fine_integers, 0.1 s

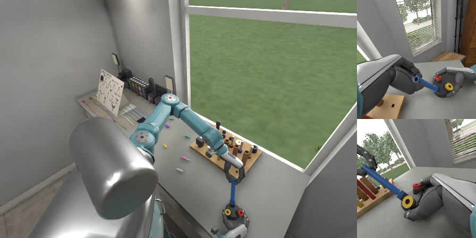R 458 156 18, -3 93 -37, 100 3 0, 60, tips 15 8 124, 24 84 125, 6 82 125. L 454 244 144, 0 -47 -88, -98 17 -10, 10, tips 16 -35 124, 23 -60 125, 6 -60 125. Base. Camera 286 -167 863, -11 75 -65, 99 9 -6
45830,15566,1804,-14479,-15013,-9895,6030,1506,793,12439,2402,8398,12546,603,8248,12537,45387,24429,14414,17620,-21537,5418,965,1601,-3490,12360,2348,-5951,12485,595,-5960,12497,0,0,0

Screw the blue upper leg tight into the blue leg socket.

45838,15595,1796,-14481,-15002,-9889,4559,1701,2955,12239,2312,7293,12455,584,7341,12406,45375,24485,14373,15290,-23597,6001,0,1501,-4090,12161,2304,-5583,12364,595,-5508,12293,-3,0,1
